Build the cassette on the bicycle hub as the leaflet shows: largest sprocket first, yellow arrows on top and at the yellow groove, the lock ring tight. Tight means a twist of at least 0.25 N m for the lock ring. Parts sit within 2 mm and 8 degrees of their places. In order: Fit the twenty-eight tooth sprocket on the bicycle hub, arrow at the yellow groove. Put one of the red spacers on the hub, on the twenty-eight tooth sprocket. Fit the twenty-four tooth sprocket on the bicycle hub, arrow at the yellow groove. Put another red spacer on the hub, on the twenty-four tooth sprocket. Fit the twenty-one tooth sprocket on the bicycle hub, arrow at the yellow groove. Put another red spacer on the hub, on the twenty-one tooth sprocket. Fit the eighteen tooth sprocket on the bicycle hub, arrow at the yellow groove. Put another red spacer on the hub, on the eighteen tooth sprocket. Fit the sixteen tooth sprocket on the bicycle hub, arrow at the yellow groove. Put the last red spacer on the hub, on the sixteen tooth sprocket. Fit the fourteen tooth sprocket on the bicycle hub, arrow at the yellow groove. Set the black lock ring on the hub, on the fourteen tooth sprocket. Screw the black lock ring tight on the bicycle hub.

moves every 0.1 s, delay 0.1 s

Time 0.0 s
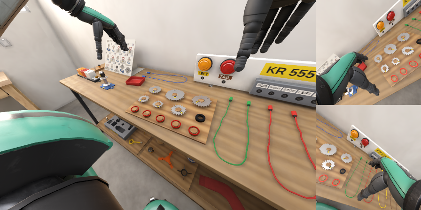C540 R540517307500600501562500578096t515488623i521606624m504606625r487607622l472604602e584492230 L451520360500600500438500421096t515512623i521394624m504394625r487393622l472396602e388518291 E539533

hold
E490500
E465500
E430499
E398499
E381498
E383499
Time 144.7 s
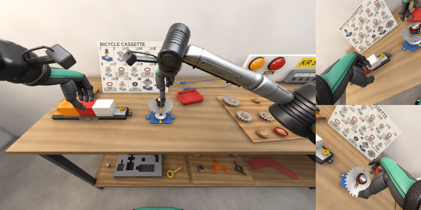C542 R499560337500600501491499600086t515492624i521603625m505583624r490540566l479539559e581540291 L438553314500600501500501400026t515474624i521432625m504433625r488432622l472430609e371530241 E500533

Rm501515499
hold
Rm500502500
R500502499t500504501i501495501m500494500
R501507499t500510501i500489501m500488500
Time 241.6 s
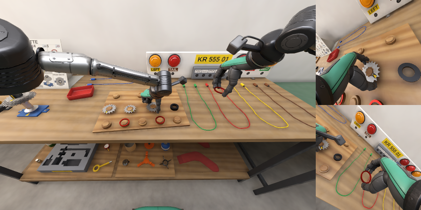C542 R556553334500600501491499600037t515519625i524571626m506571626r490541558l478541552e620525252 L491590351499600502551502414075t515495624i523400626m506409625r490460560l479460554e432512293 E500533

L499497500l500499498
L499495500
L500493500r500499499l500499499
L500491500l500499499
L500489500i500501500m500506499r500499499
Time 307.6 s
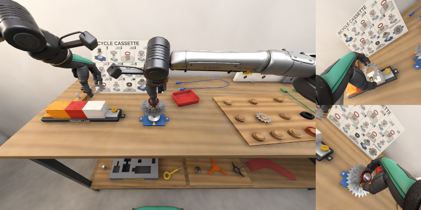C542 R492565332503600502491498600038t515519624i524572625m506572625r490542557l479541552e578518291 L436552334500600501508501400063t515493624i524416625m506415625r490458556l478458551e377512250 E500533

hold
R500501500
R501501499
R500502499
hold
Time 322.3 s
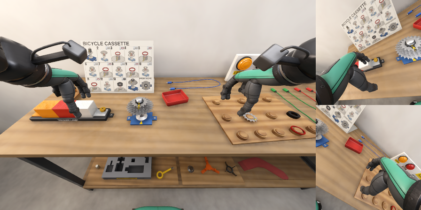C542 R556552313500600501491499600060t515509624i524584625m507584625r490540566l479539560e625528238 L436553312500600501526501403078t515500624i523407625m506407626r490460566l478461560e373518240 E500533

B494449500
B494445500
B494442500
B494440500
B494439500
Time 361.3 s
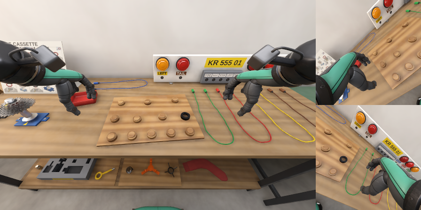C542 R558553313500600501500499600060t515509624i524584625m506585625r490540566l478539559e624528238 L438553313500600502491502400061t515491624i523415625m506416625r490460566l479461560e370525236 E500533

B500452500
B500456500
B500459500
B500464500
B500468500
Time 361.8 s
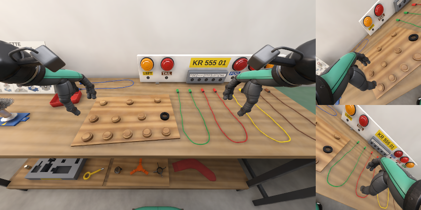C542 R558553313500600501500499600060t515509624i524584625m506585625r490540566l478539559e624528238 L438553313500600502491502400061t515491624i523415625m506416625r490460566l479461560e370525236 E500533

B500473500
B500478500
B500483500
B500488500
B500493500
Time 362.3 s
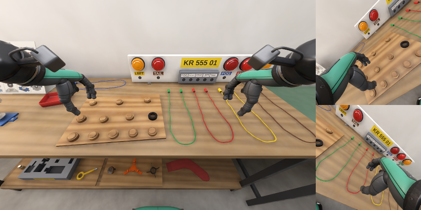C542 R558553313500600501500499600060t515509624i524584625m506585625r490540566l478539559e624528238 L438553313500600502491502400061t515491624i523415625m506416625r490460566l479461560e370525236 E500533

hold
hold
hold
hold
hold
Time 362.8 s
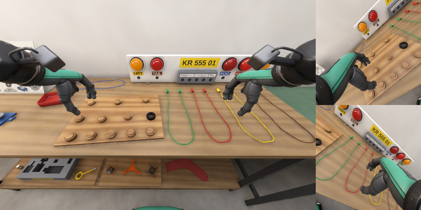C542 R558553313500600501500499600060t515509624i524584625m506585625r490540566l478539559e625528238 L438553313500600502491502400061t515491624i523415625m506416625r490460566l479461560e370525236 E500533

L511503502
L521506504
L533510506
L541512507
L549514509e524469543
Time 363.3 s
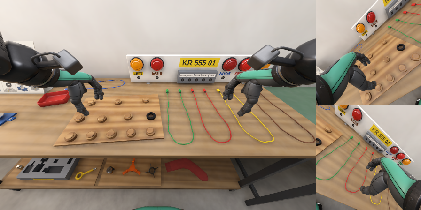C542 R558553313501600501500499600060t515509624i524584625m506585625r490540566l478539559e624528238 L445555315500600502491502400061t515491624i523415625m506416625r490460566l479461560e372520242 E500533

L554516511e532468548
L554521515e539472550
L552526519
L546531524500500499500
L540533527
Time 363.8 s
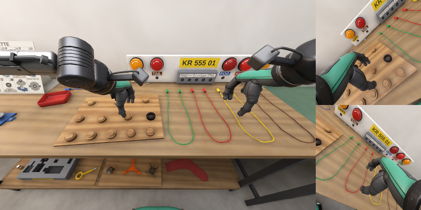C542 R558553313501600501500499600060t515509624i524584625m506585625r490540566l478539559e624528238 L471565322499600501491501400061t515491624i523415625m506416625r490460566l479461560e389506266 E500533

L532532527
L525529524
L518523519e523507518
L513517515
L507509509
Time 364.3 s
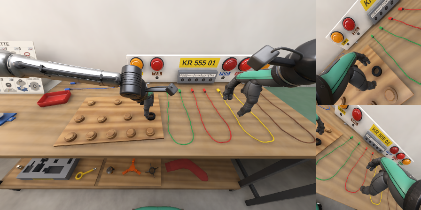C542 R558553313501600501500499600060t515509624i524584625m506585625r490540566l478539559e624528238 L487580334500600501491501400061t515491624i523416625m506416625r490460566l479461560e406509282 E500533

hold
hold
hold
hold
hold
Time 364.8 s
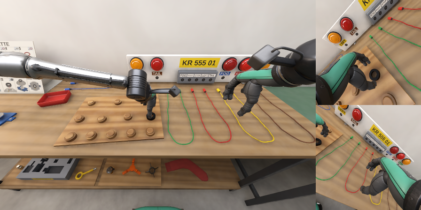C542 R558553313500600501500499600060t515509624i524584625m506585625r490540566l478539559e624528238 L489583336500600501491501400061t515491624i523416625m506416625r490460566l479461560e408510284 E500533

L498506499
L497513498
L497517498
L499516499
L500513499
L500509499
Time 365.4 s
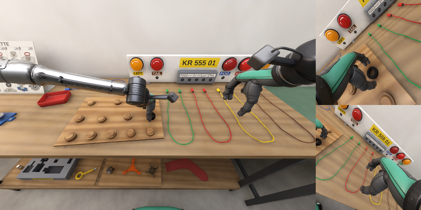C542 R558553313500600501500499600060t515509624i524584625m506585625r490540566l478539559e624528238 L488589335500600501491501400061t515491624i523416625m506416625r490460566l479461560e408513285 E500533

L500504500
hold
L500500500
hold
Lt500496500i500503500m500503500
Lt500494500i500505500m500505500
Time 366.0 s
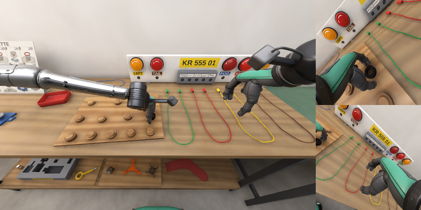C542 R558553313500600501500499600060t515509624i524584625m506585625r490540566l478539559e624528238 L488591335500600501491501400060t515491624i523416625m506416625r490460566l479461560e408514286 E500533

Lm500505500
Lt500495500i500505500m500505500
Lt500496500i500505500m500505500
Lt500496500i500505500m500505500
Lt500496500i500505500m500505500
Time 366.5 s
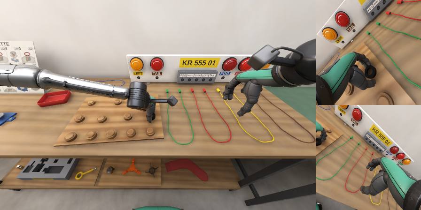C542 R558553313500600501500499600060t515509624i524584625m506585625r490540566l478539559e624528238 L488591335500600501491501400046t515484624i523423625m506423626r490460566l479461560e408514286 E500533

Lt499496500i500505500m500505500
Lt499496500i500505500m500506500
Lt500496500i500505500m500506500
Lt500501500i500505500m500500499
Lt500495500i500502500m500503499
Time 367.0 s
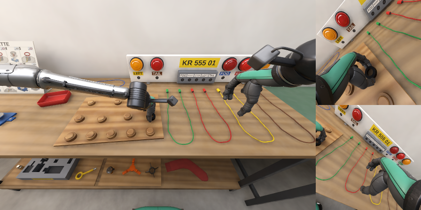C542 R558553313500600501500499600060t515509624i524584625m506585625r490540566l478539559e624528238 L488591335500600501491501400037t515482624i523429626m506429626r490460566l479461560e408514286 E500533

Lt501486498i500505499m500506498r500499498l500499498
Lt502479496i499507498m500509497r500500497l501500497
Lt501484497i499506498m500507498l501500497
Lt501483497i499509498m500509498r500500497l501500497
Lr500500497
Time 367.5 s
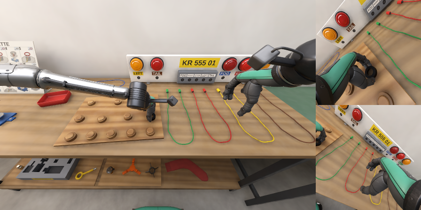C542 R558553313500600501500499600060t515509624i524584625m506585625r490540566l478539559e624528238 L488591335500600501491501400035t515480624i524430625m506430625r490460563l479461557e408514286 E500533

Lm500509497l500500498
Lt501482496r500500497l500500498
Lm500509497l500500498
Lt501481496i499509498r500499497l500499498
L500499500m499510497l500499498
L500498500t502480496i498510498
L500496500r499499498l500499499
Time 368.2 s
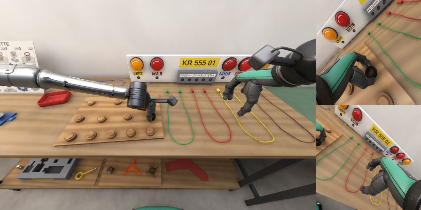C542 R558553313500600501500499600060t515509624i524584625m506585625r490540566l478539559e624528238 L488591335500600501491501400035t515480624i524430626m506430625r490459558l479460552e408514286 E500533

L500494500t502479495i498510497
L500492500i499511497l500499499
L500490500r500498499e499492497
L499485500t501478494m500510496
L499478499
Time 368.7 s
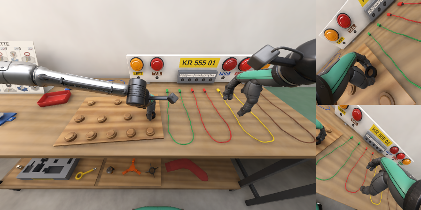C542 R558553313500600501500499600060t515509624i524584625m506585625r490540566l478539559e624528238 L488588335500600501491501400034t515480624i524431625m506431625r490458556l478459551e408513285 E500533

L497475499500496500500t501477494m500511496
L494476500500489500500
L489477500500480500500
L485475500500472500500e509484498
L480473500500466500500e511483498
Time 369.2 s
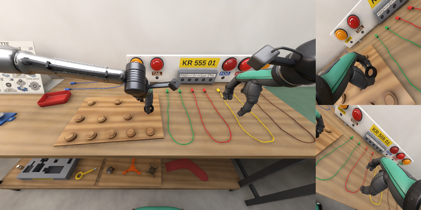C542 R558553313500600501500499600060t515509624i524584625m506585625r490540566l478539559e624528238 L485577335500600501506501400034t515480624i524431625m506431625r490457556l478459551e408508283 E500533

L477473500500463500500e511484498
L473475500500463501500e509487498
L471477500500463501500e508489498
L469480500500462501500e507492499
L467483500500462500500e504493498
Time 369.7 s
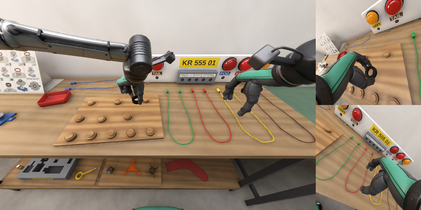C542 R558553313500600501500499600060t515509624i524584625m506585625r490540566l478539559e624528238 L473564335500600501563501422034t515480624i524431625m506431625r490457556l478459551e412500282 E500533

L466485501500462500500e506487495
L464489500500462501500e508483493
L464490500500462501500e506485493
L464490500500463501500e504491496
L465491501499463500500e505491496
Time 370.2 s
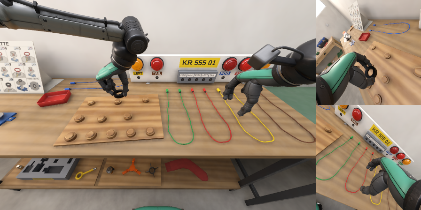C542 R558553313500600501500499600060t515509624i524584625m506585625r490540566l478539559e624528238 L456557335499600501597501477034t515480624i524431625m506431625r490457556l478459551e414494279 E500533

L465492501499464500500e502495497
L468491501500467500500e499499499
L474493500500473501500
L482496500500482501500
L492498499
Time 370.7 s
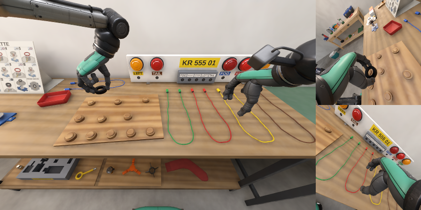C542 R558553313500600501500499600060t515509624i524584625m506585625r490540566l478539559e624528238 L440553335499600500593501536034t515480624i524431625m506431625r490457556l478459551e414493278 E500533

L498499499500498500500
Lt502477495i498512497
L500500500
B500501500
B500505500
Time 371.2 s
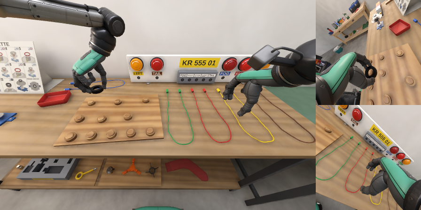C542 R558553313500600501500499600060t515509624i524584625m506585625r490540566l478539559e624528238 L437553335499600499591501542034t515480624i524431625m506431625r490457556l478459551e414493278 E500533

B500511500
B500518500
B500523500
B500529500
B500534500
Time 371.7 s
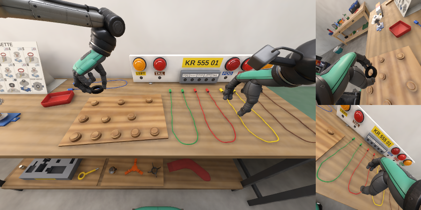C542 R558553313500600501500499600060t515509624i524584625m506585625r490540566l478539559e624528238 L437553335499600499591501542034t515480624i524431625m506431625r490457556l478459551e413493278 E500533

B500540500
B499544500
B499549500
B500553500
B500557499
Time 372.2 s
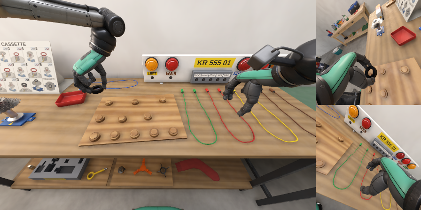C542 R558553313500600501500499600060t515509624i524584625m506585625r490540566l478539559e624528238 L437553335499600499591501542034t515480624i524431625m506431625r490457556l478459551e413493278 E500533

B500561499
B499564500
B500566500
B499568500
B500570499
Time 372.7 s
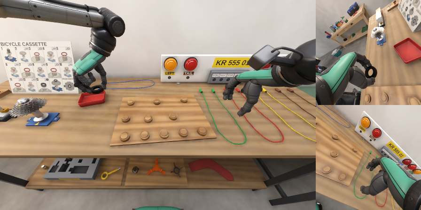C542 R558553313500600501500499600060t515509624i524584625m506585625r490540566l478539559e624528238 L437553335499600499591501542034t515480624i524431625m506431625r490457556l478459551e414493278 E500533

B499571500
B500572500
B499572500
Lt502477494m501510497 B500571499
B500570500
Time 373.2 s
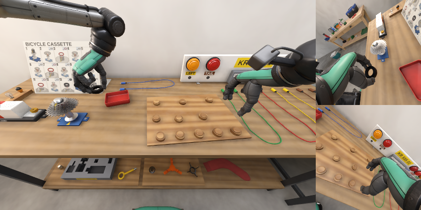C542 R558553313500600501500499600060t515509624i524584625m506585625r490540566l478539559e624528238 L437553335499600499591501542034t515480624i524431625m506431625r490457556l478459551e414493278 E500533

B500569500
B499567500
B499564500
B500561500
B500558500
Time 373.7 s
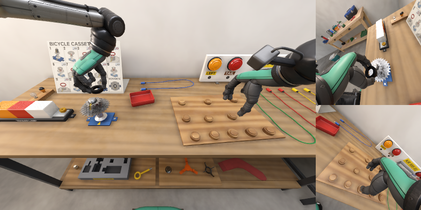C542 R558553313501600501500499600060t515509624i524584625m506585625r490540566l478539559e625528238 L438553335499600499591501542034t515480624i524431625m507430626r490457556l478459551e414493278 E500533

B500554499
B499549500
B500545500
B500540500
B500535499
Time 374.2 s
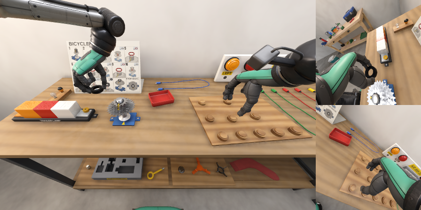C542 R558553313501600501500499600060t515509624i524584625m506585625r490540566l478539559e625528238 L438553335499600499591501542034t515480624i524431625m507430626r490457556l478459551e414493278 E500533

B499530500
B500524500
B500518500
B500512500
hold
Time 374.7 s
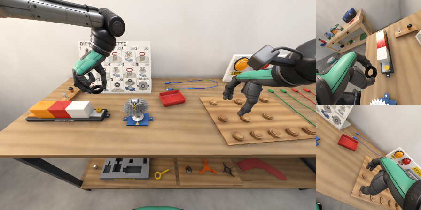C542 R558553313501600501500499600060t515509624i524584625m506585625r490540566l478539559e625528238 L438553335499600499591501542034t515480624i524431625m507430626r490457556l478459551e414493278 E500533

hold
hold
hold
hold
hold
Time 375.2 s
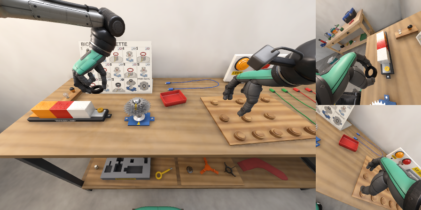C542 R558553313500600501500499600060t515509624i524584625m506585625r490540566l478539559e624528238 L437553335499600499591501542034t515480624i524431625m507430626r490457556l478459551e413493278 E500533

L511498499
L525496499e520493504
L540494499e532490506
L548493499e538491507
L555494498e545492506
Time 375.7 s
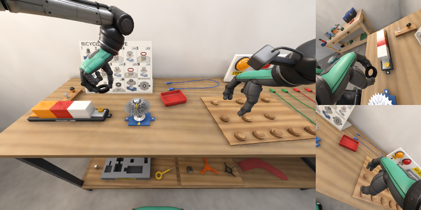C542 R558553313501600501500499600060t515509624i524584625m506585625r490540566l478539559e624528238 L446551335499600499591501542034t515480624i524431625m507430626r490457556l478459551e421491279 E500533

L557498497e548497507
L552505497500500499500e541503507
L542513497
L524518498t503477494
L509518498
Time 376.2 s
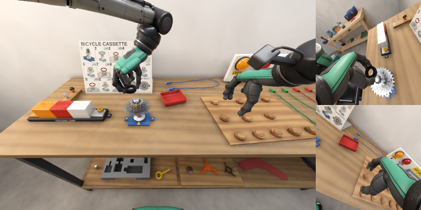C542 R558553313500600501500499600060t515509624i524584625m506585625r490540566l478539559e624528238 L472552334499600499591501542034t515480624i524431625m507430626r490457556l478459551e441491283 E500533

L501512499
hold
hold
hold
hold
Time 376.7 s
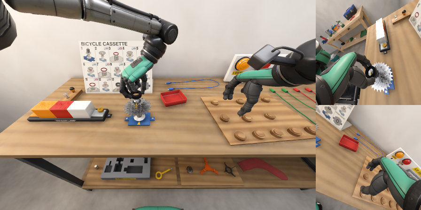C542 R558553313500600501500499600060t515509624i524584625m506585625r490540566l478539559e624528238 L475557333500600499591501542034t516480624i524430625m507431626r490457556l478459551e443493285 E500533

hold
L499503500500500499500
L498506500
L499506500499500499500
L499505500
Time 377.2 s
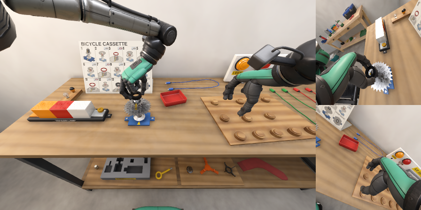C542 R558553313500600501500499600060t515509624i524584625m506585625r490540566l478539559e624528238 L475559333501600499591500542034t516480624i524430625m507431626r490457556l478459551e442493285 E500533

L500504500
L500503500
L500503500
L500503500
L500503500
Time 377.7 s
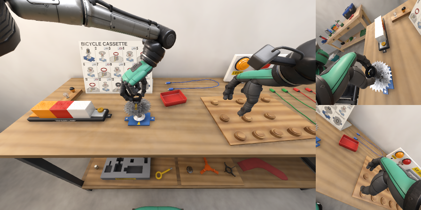C542 R558553313500600501500499600060t515509624i524584625m506585625r490540566l478539559e624528238 L475561334501600499591500542034t516480624i524430625m507431626r490457556l478459551e442495286 E500533

L500502500
L500502499
L500503499
L500503500
L500503500
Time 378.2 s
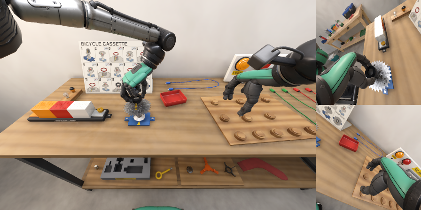C542 R558553313500600501500499600060t515509624i524584625m506585625r490540566l478539559e624528238 L475563333501600499591500542034t516480624i524430626m507430626r490457556l478459551e442495286 E500533

L500503500
L500502500
hold
L500500501
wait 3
L500501501
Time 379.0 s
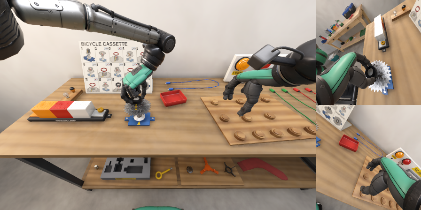C542 R558553313500600501500499600060t515509624i524584625m506585625r490540566l478539559e624528238 L475564333501600498591500542034t516479624i524430626m507430626r490457556l478459551e442496287 E500533

hold
L500502501
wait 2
L500502501500510500500
L500502501500522500500e494490493
L499502501500535499500
L499502501500544499500
L499502502500551500500
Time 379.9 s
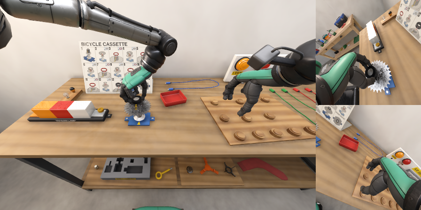C542 R558553313500600501500499600060t515509624i524584625m506585625r490540566l478539559e624528238 L474564334501600499599500517034t516480624i524430626m507430625r490457556l478459551e440493285 E500533

L500502502500554500500e463494490
L500502502500556499500
L500502502499556499500
L500502502499556500500e454502483
L501502502500556500500
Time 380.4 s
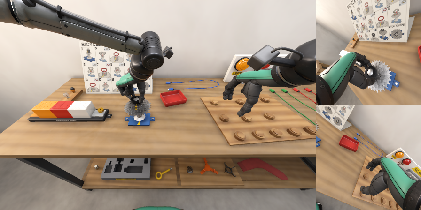C542 R558553313500600501500499600060t515509624i524584625m506585625r490540566l478539559e624528238 L474564334500600498573499432034t516480624i524431625m507431625r490457556l478459551e421490279 E500533

L502502502500556500500e451513481
L502502501499556499500
L502502501499556499500e457525484
L502502501499556499500
L503502500500553499500
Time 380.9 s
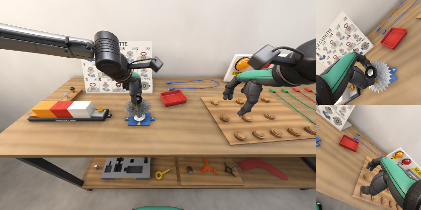C542 R558553313500600501500499600060t515509624i524584625m506585625r490540566l478539559e625528238 L475564335499600499486499401034t516481624i523431625m507431625r490457556l478459551e398497270 E500533

L503502500500549499500t501476494i499510497
L503501500500548499500e487536506
L503501500500550500500e494546516
L502501500499552500500
L502500500499554499500
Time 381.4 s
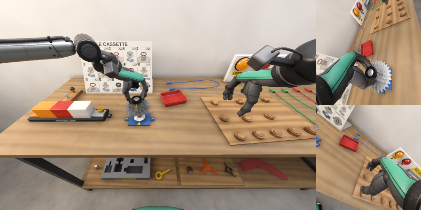C542 R558553313500600501500499600060t515509624i524584625m506585625r490540566l478539559e625528238 L475564335498600501415499447034t515481624i524432625m507432625r490457556l478459551e389514271 E500533

L502500500499556499500
L502500500500556499500
L502500500500555499500e538508530
L501500500499553500500
L501499500499547500500
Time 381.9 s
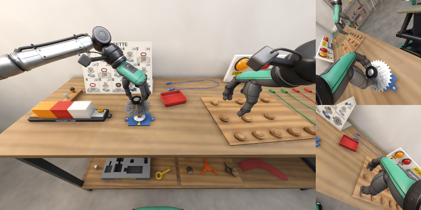C542 R558553313501600501500499600060t515509624i524584625m506585625r490540566l478539559e624528238 L475565334500600502407500537034t517481624i524431625m507432625r490457556l478459551e401524284 E500533

L501499500499538500500e535496517
L501499500500526500500
L501499500500514500500t498477494i498511498m499509497
hold
hold
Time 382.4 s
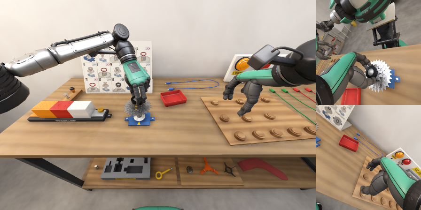C542 R558553313500600501500499600060t515509624i524584625m506585625r490540566l478539559e624528238 L475564334501600500442500581034t518480624i524430625m507431625r490457556l478459551e415524291 E500533

hold
Lt498487498i499507499m500505499
Lt500499500i500501500m500501500
Lt500501500i500499500m500499500
Lt500501500i500498500m500498500
L501500501t500501500i500498500m500498500
Lt500502500i500497500m500497500
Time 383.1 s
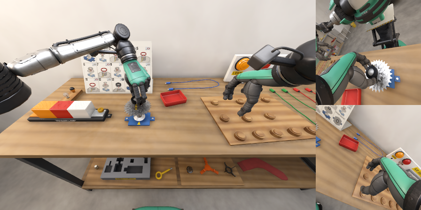C542 R558553313500600501500499600060t515509624i524584625m506585625r490540566l478539559e624528238 L475564334501600500442501582038t518482624i524428626m506430626r490457556l478459551e415524291 E500533

Lt499507500i500491500m500490500r500501502l500501501
Lt498510500i500488500m500487500r500502506l500502505
Lt498507500r500501504l500501504
Lr500503504l501502504
Lr500502504l501501504
